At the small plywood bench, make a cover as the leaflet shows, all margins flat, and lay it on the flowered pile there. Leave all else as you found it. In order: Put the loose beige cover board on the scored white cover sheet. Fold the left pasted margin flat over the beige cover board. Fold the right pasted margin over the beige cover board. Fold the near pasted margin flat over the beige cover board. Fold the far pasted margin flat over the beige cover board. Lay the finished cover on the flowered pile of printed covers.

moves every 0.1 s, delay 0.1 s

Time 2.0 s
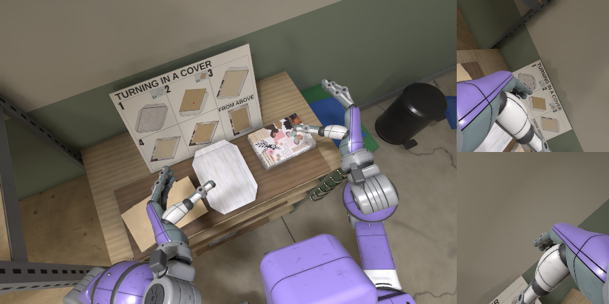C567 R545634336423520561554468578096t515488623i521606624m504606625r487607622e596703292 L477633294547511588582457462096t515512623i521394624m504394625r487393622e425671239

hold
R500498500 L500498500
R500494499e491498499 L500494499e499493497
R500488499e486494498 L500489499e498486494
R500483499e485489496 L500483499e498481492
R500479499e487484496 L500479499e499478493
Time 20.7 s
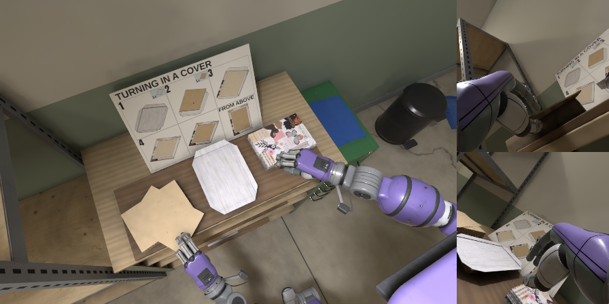C567 R538694323442576528431436533022t515528624i523566625m506565625r490540566e649670269 L465712273437534570524594475013t515467625i523439625m506439625r490460566e492691164

L499501501t500495500i500505500m500505500
Lt500495500i500505500m500505500
Lt500495500i500506500m500505500
Lt500495498i500503499m500502499
L500500500t502483493i498508496m499508495r500500498
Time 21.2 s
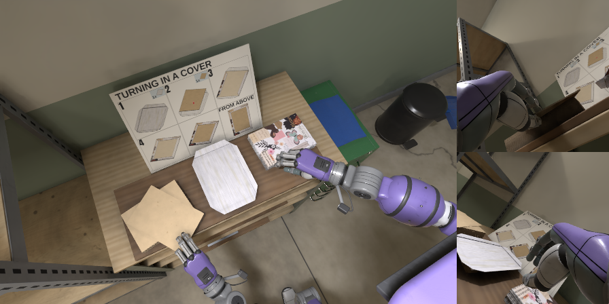C567 R538694323442576528431436533022t515528624i523566625m506565625r490540566e649670269 L465712273437534570523594475002t515462625i524445626m506445626r490460566e492692164

L500499500t503472486i496514493m499513492r500500497
L500497500500500501500t504470484i496516492m499515491
L500492500502500503500t504471485r500500497
L500486500505500505500r500500497
L500477500509500508500
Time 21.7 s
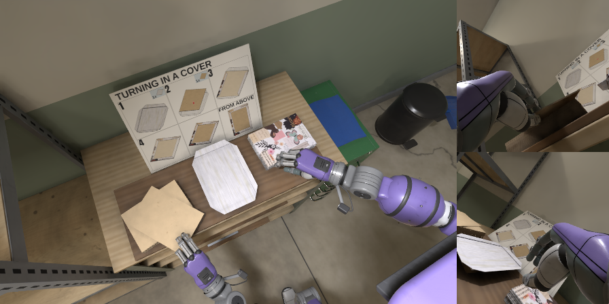C567 R538694323442576528431436533022t515528624i523566625m506565625r490540566e649670269 L465710273436532570521595476000t515458623i523446625m505446624r490460562e492691164

L501470500512500510500r500499497
L504470503512502510500
L509476507510505509500
L517486514507511506500t504474487i497516493r500499498
L525494521504516502500e485499513
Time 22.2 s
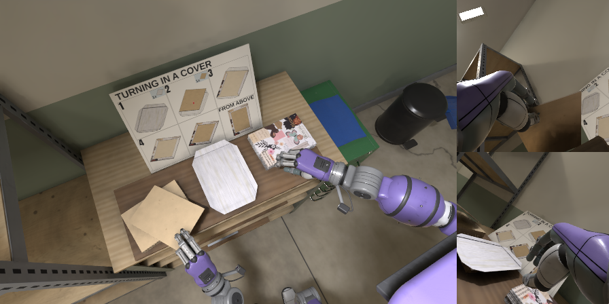C567 R538694323442576528431436533022t515528624i523566625m506565625r490540566e649670269 L467696275436508576505600494000t515457623i523446625m505446625r490459558e489691167

L529499524501519500500
L530501525501519501500m500515491r500499499
L529501525501519501500
L529501525501519500500
L529501525501519500500
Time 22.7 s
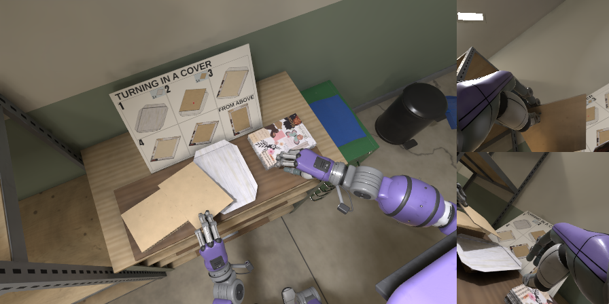C567 R538694323442576528431436533022t515528624i523566625m506565625r490540566e649671269 L483695287463503593502600497000t516457623i527447625m509445625r490457556e483692175

L528501524501518500500
L523501520500515501500
L516501514500511501500
L509500507500506500500
hold
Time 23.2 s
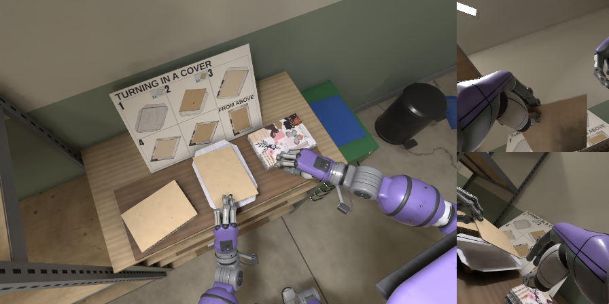C567 R538694323442576528431436533022t515528624i523566625m506565625r490540566e649671269 L497695299490502600500600498000t516457623i527447625m509445625r490457556e480691186

L500500500t503474487i493515492
hold
R499500501i500499500
R494501502 L499503502500499497500
R487502503500499500500t500501500i500498500m500499500 L498506504499498494500
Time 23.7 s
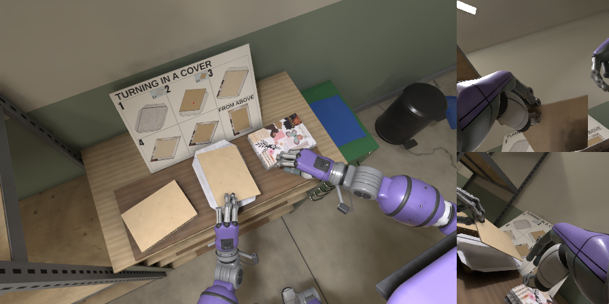C567 R538694323442576528431436533022t515528624i523566625m506565625r490540566e649671269 L498695299492502600500600498000t516457623i527448624m509445625r490457556e479691187

R477503506500497500500t501505499r500500499 L497510507499497490500
R469503508500496500500t500502500i500498500m500498500r499500500 L496513509499496488500t504474487i492515493m495517491
R465504509500496500500t500503500m500499500r500500499 L496512508499496489500e513505509
R467504509500497500500t500506499i500496499m500497499r500500498 L497508505499497492500e508503506
R474502507500498500500t500501500i500499500m500499500r501500500 L498504502499498495500
